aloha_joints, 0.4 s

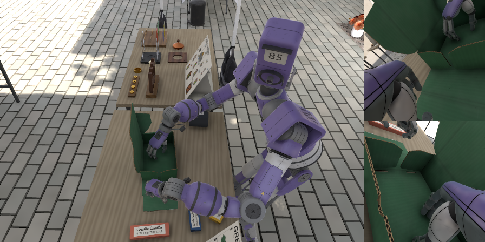R joints 55 27 -35 97 39 -69 -1, 540 -97 17, 0 0 -100, 80 59 0, 43, tips 15 17 124, 21 74 125, 4 76 125, -13 77 122. L joints 59 33 -26 87 62 -67 -29, 572 169 47, 6 -7 -100, -66 74 -9, 28, tips 16 -17 107, 16 -76 108, 6 -44 74, -10 -40 66. Torso joints 429. Base. Camera 574 856 1108, -12 -73 -67, -99 14 1
[1.028, 0.578, -0.462, 1.519, 1.087, -1.168, -0.509, 0.29, 0.016, -0.017, 0.107, 0.016, -0.076, 0.108, 0.006, -0.044, 0.074, -0.010, -0.040, 0.066, 0.965, 0.476, -0.608, 1.699, 0.686, -1.200, -0.015, 0.45, 0.015, 0.017, 0.124, 0.021, 0.074, 0.125, 0.004, 0.076, 0.125, -0.013, 0.077, 0.122, 0.429, 0.000, 0.000, 0.000]

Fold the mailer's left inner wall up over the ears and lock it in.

[0.983, 0.621, -0.424, 1.440, 1.163, -1.124, -0.645, 0.29, 0.017, -0.017, 0.107, 0.016, -0.076, 0.108, 0.006, -0.044, 0.074, -0.010, -0.040, 0.065, 0.945, 0.473, -0.613, 1.672, 0.680, -1.164, -0.031, 0.46, 0.015, 0.020, 0.126, 0.021, 0.081, 0.126, 0.004, 0.077, 0.126, -0.013, 0.077, 0.122, 0.429, 0.000, 0.000, 0.000]
